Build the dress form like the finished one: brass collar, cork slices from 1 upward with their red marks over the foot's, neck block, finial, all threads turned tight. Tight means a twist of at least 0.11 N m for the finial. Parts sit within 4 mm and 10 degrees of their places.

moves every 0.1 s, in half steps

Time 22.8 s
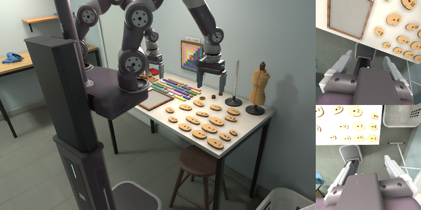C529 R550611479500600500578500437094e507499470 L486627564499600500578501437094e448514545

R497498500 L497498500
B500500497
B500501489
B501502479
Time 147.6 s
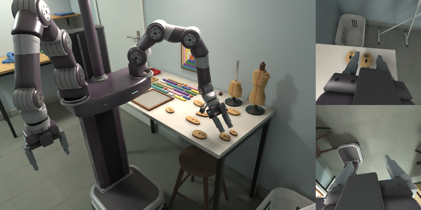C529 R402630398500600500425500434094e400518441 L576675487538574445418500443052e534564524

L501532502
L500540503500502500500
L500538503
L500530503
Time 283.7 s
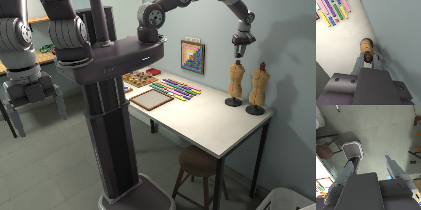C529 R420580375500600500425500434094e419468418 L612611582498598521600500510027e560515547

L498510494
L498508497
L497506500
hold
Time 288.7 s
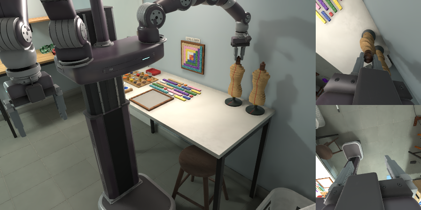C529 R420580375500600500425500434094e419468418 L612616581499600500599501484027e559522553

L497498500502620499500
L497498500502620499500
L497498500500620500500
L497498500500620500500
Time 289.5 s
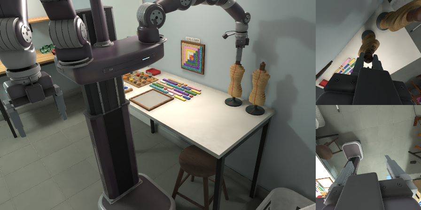C529 R420580375500600500425500434094e419468418 L612616580500600500474500403027e559522554

L497498500502620499500
L496498501502622499500
L496498501502620499500
L497498500502620499500
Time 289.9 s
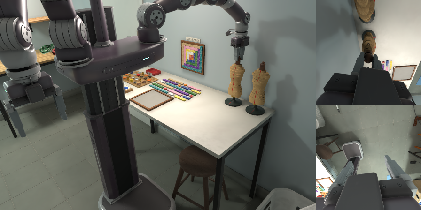C529 R420580375500600500425500434094e419468418 L611616580500600499405500469027e559522554

L498498501502612499500
L498498501502570499500
L497498502502526499510
hold
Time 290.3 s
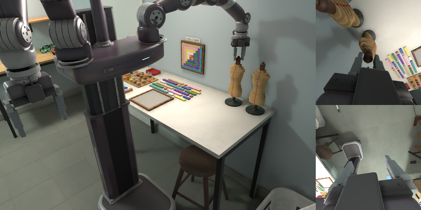C529 R420580375500600500425500434094e419468418 L611616581500600500401500512037e559522554

hold
hold
L499496498500492500500
R497500500 L499496498500450500500
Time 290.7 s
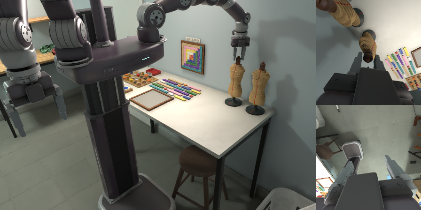C529 R420580375500600500425500434094e419468418 L611616581500600500400500505037e559522554

L499498498500406500500
L497498500499384498500
L497498500499380498500
L497496500500380500500
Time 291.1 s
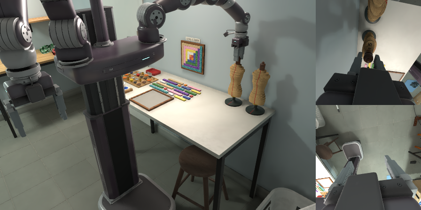C529 R420580375500600500425500434094e419468418 L612616581501600500422500437037e558522554

L497496500498380501500
L497496500498380501500
L497498500500380500500
L497498500500380500500
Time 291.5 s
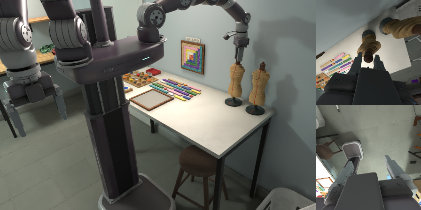C529 R420580375500600500425500434094e419468418 L612616581500600501510501401037e559522553

L497498500499380498500
L497498500499380498500
L497498500498380501500
L497498500498380501500
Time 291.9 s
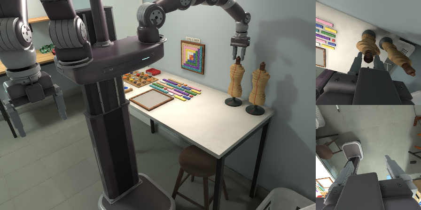C529 R420580375500600500425500434094e419468418 L611616581499600500584501445037e559522553

L497496500500380500500
L497496500499380498500
L497498500499380498500
L497498500500380500500
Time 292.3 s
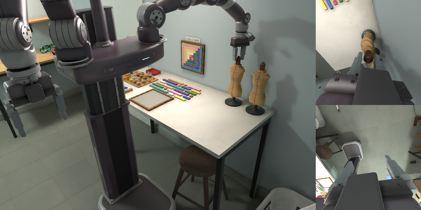C529 R420580375500600500425500434094e419468418 L611616581500600500595500530037e559522553

L497498500500380500500
L499498498499380498500
L499498498499388498500
L497496500500430500500
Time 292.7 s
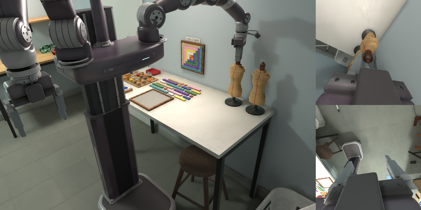C529 R420580375500600500425500434094e419468418 L612616580500600500543500590037e559522553

L497496500500474500500
hold
L497498500500500500500
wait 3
L497498500500500500480
hold
hold
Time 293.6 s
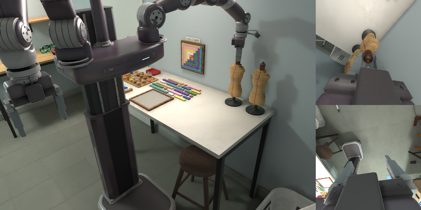C529 R420580375500600500425500434094e419468418 L611616580500600500538500592037e559522553

hold
hold
hold
L497498500500508500500
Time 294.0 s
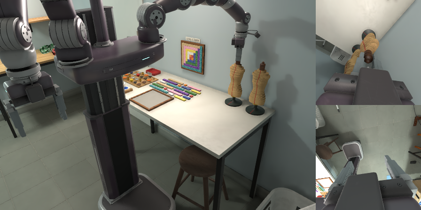C529 R420580375500600500425500434094e419468418 L611616581500600500539500592027e559522553

L497498500500550500500
L497498500500594500500
L497498500502614499500
L497498500502620499500
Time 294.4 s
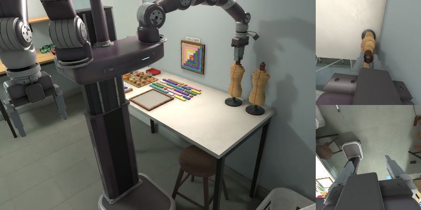C529 R420580375500600500425500434094e419468418 L611616581500600500588500548027e559522553

L497498500500620500500
L497498500500620500500
L497498500502620499500
L497498500502620499500
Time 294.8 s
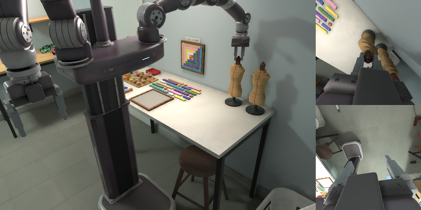C529 R420580375500600500425500434094e419468418 L612616581500600500593500462027e559522553

L496498501502620499500
L496498501500620500500
L496498501500620500500
L497498500502620499500
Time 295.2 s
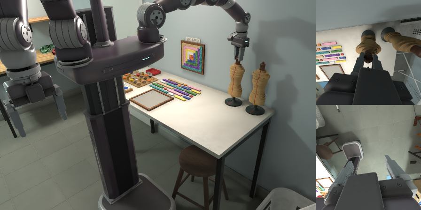C529 R420580375500600500425500434094e419468418 L612616581500600500529500404027e558522553

Re500502500 L497498500502620499500e503492500
L496498501503620500500
L496498501503618500500
L496498501502620499500
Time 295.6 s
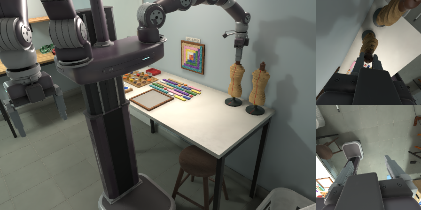C529 R420580375500600500425500434094e419468418 L612616580500600500445500417027e559521554

L496498501502620499500
L496498501502620499500
L498498501502620499500
L498498501502614499500
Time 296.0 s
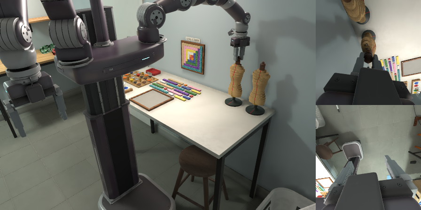C529 R420580375500600500425500434094e419468418 L611616580500600499401499490027e559522554

L498498501502572499500
L498498501502526499510
hold
hold
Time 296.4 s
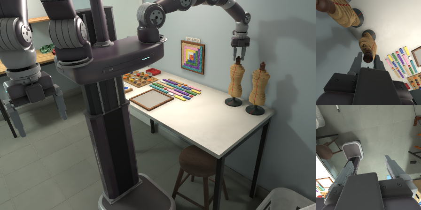C529 R420580375500600500425500434094e419468418 L611616581499600500401500511037e559522554

L497496500
L497496500499492498500
L497498500499452498500
L497498500500406500500
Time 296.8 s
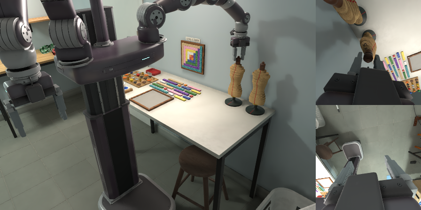C529 R420580375500600500425500434094e419468418 L611616581500600500401500487037e559522554

L497498500500384500500
L497498500500380500500
L497498500498380501500
L499496498498380501500
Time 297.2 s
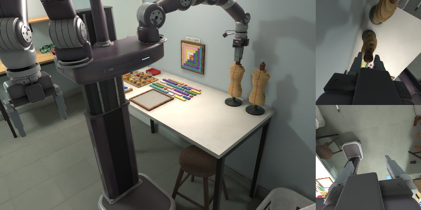C529 R420580375500600500425500434094e419468418 L611616581500600500447500415037e559522554

L497496500500380500500
L497498500500380500500
L497498500499380498500
L497498500499380498500
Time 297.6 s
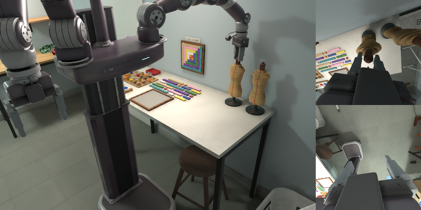C529 R420580375500600500425500434094e419468418 L612616581500600501521501402037e559522553

L497498500498380501500
L497496500498380501500
L497498500500380500500
L497498500499380498500
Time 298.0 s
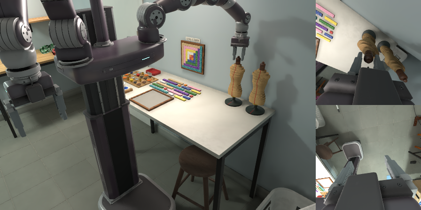C529 R420580375500600500425500434094e419468418 L611616581499600500594501465037e559522553

L497498500499380498500
L497496500500380500500
L499496498500380500500
L499498498500378500500
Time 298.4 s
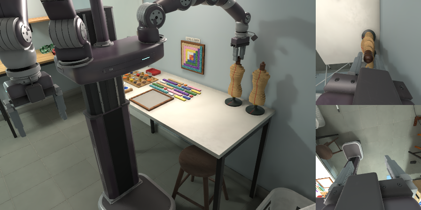C529 R420580375500600500425500434094e419468418 L611616581499600500586500551037e559522553

L497498500499380498500
L497498500499388498500
L497496500500430500500
L497498500500474500500
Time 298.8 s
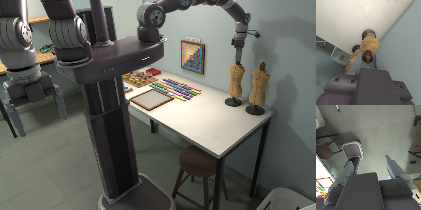C529 R420580375500600500425500434094e419468418 L611616581500600500539500592037e559522554

hold
L497498500
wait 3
L497498500500500500480
hold
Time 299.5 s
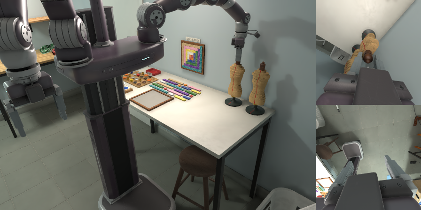C529 R420580375500600500425500434094e419468418 L611616581500600500538500593029e559522554

hold
hold
L497496500500508500500
L497496500500550500500
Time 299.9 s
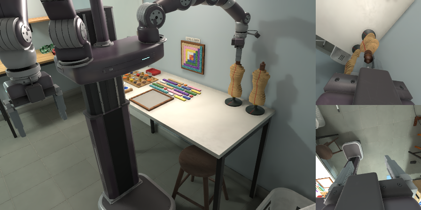C529 R420580375500600500425500434094e419468418 L611616581500600500540500592027e559522554

L497498500500594500500
L497498500502616499500
L497496500502620499500
L497498500502620499500
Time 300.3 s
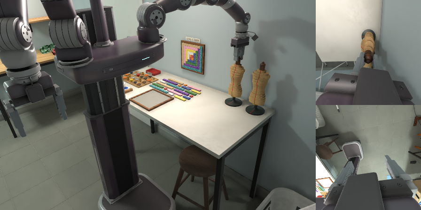C529 R420580375500600500425500434094e419468418 L611616581500600500593500538027e559522554

L497498500502620499500
L497498500502620499500
L497498500502620499500
L497498500500620500500
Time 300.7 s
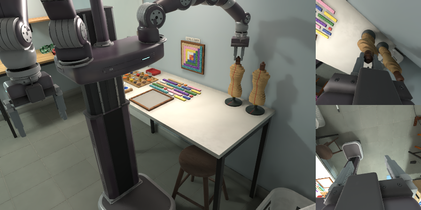C529 R420580375500600500425500434094e419468418 L612616581500600500588500452027e559522553

L497498500500620500500
L497498500502620499500
L494498499502622499500
L494498499502620499500
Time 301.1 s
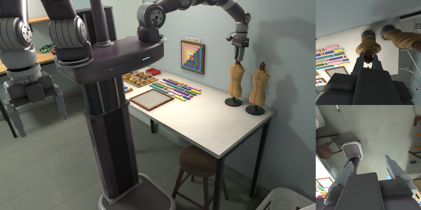C529 R420580375500600500425500434094e419468418 L612616581500600500529500404027e559522553

L496498501502620499500
L497498500503620500500
L497498500503620500500
L497498502502620499500
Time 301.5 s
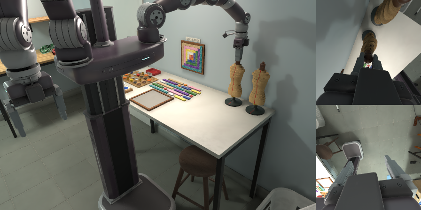C529 R420580375500600500425500434094e419468418 L612616580500600500435500424027e559522553

L497498502502620499500
L496498501502620499500
L498498501502612499500
L498498501502570499500
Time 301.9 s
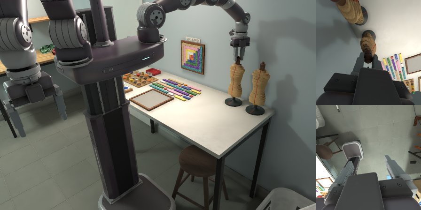C529 R420580375500600500425500434094e419468418 L611616580500600499400500499027e559523554

L498498501502528499510
hold
hold
hold
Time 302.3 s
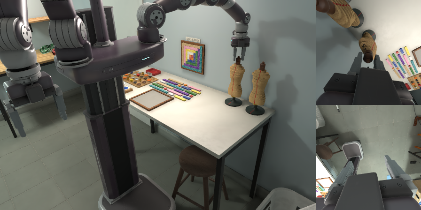C529 R420580375500600500425500434094e419468418 L611616581500600500401500512037e559523554

L497496500500490500500
L497496500500450500500
L497498500500406500500
L497498500500384500500
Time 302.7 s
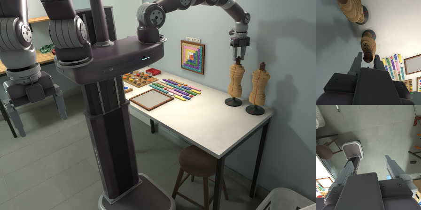C529 R420580375500600500425500434094e419468418 L611616581500600500401500487037e559522554

L497498500500380500500
L497496500499380498500
L497498500499380498500
L497498500498380501500
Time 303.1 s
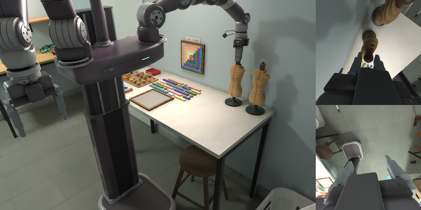C529 R420580375500600500425500434094e419468418 L611616581501600500447501415037e558522553

L497498500498380501500
L499498498500380500500
L499498498500380500500
L497498500499380498500
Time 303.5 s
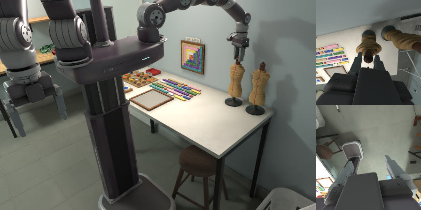C529 R420580375500600500425500434094e419468418 L612616581500600501542501409037e559523553

L497496500499380498500
L497496500497380500500
L497498500498380501500
L497498500500380500500
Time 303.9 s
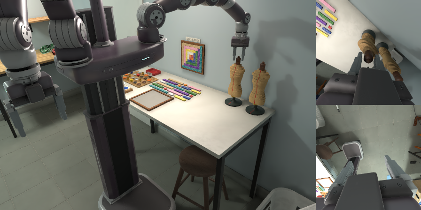C529 R420580375500600500425500434094e419468418 L611616581499600500597501476037e559523553

L497496500500380500500
L497496500499380498500
L497498500499380498500
L497498500500380500500
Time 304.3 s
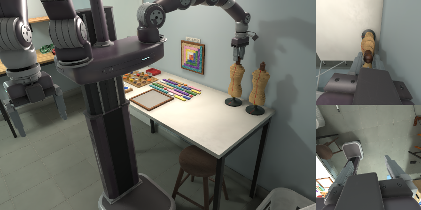C529 R420580375500600500425500434094e419468418 L611616581500600500580500560037e558522553

L497498500500388500500
L499498498500428500500
hold
L497496500500496500500
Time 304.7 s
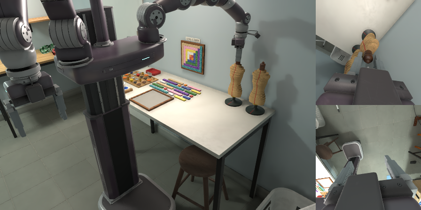C529 R420580375500600500425500434094e419468418 L611616580499600500538500592037e559523553

hold
hold
hold
hold
L497498500500500500481
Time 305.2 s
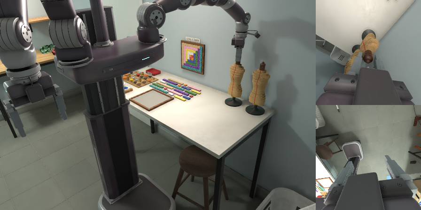C529 R420580375500600500425500434094e419468418 L611616581499600500538500592037e559523553

hold
hold
hold
L498498501500508500500
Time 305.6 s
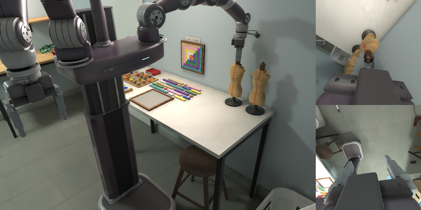C529 R420580375500600500425500434094e419468418 L611616581499600500539500592027e559523553

L498498501500550500500
Re500502500 L497498500502594499500e504492502
L497498500502616499500
L497498500500620500500
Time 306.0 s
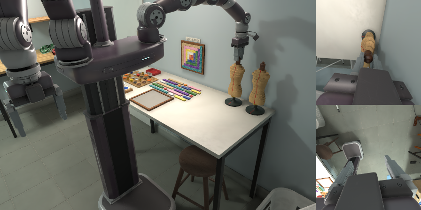C529 R420580375500600500425500434094e419468419 L611616581499600500588501547027e559522554

L497498500500620500500
L497498500502618499500
L497498500502620499500
L497498500500620500500
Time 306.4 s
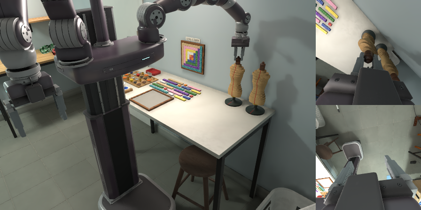C529 R420580375500600500425500434094e419468419 L612616581500600501596500473027e559522553

L497498500500620500500
L494498499500620500500
L494498499502622499500
L496498501502620499500
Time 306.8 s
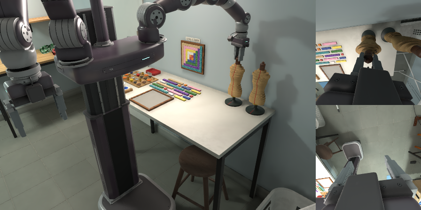C529 R420580375500600500425500434094e419468419 L612616581500600500539500408027e559522553

L496498501500620500500
L496498501500620500500
L497498500503620500500
L497498500503620500500
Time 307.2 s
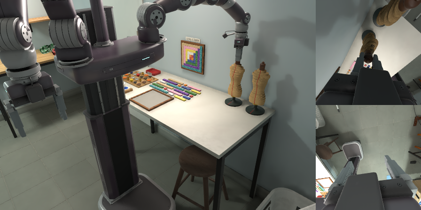C529 R420580375500600500425500434094e419468419 L612616580500600500444500417027e559522554

L496498501502620499500
L497498502502620499500
L497498502502622499500
L497498502502612499500
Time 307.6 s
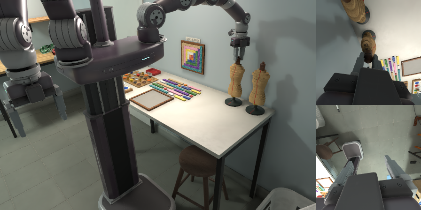C529 R420580375500600500425500434094e419468419 L611616580500600499400500490027e559522554

L497498502502570499500
L498498501502526499510
L498498501502504499509
hold
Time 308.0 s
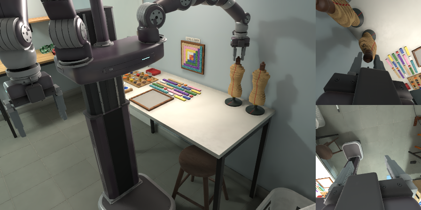C529 R420580375500600500425500434094e419468419 L611616581500600500401500511036e559522554

L497498500
L497498500500492500500
L499498498500452500500
L499498498500406500500
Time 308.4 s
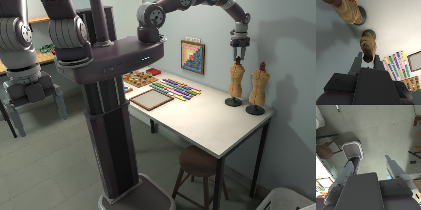C529 R420580375500600500425500434094e419468419 L611616581500600500400500497036e559522554

L497498500499384498500
L497496500499382498500
L497496500498380501500
L497498500498378501500
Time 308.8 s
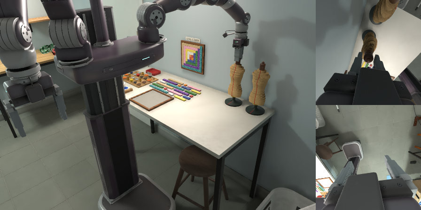C529 R420580375500600500425500434094e419468419 L611616581500600500447500415036e559522553

L497498500500380500500
L497498500500380500500
L497498500499380498500
L497498500499380498500
